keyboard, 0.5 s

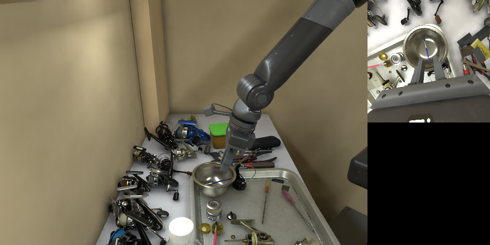R 93 449 669, -31 95 5, 14 0 99, 24. Camera 1295, -2 43 90, 100 5 0

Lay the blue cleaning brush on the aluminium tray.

> a14 f42 s2
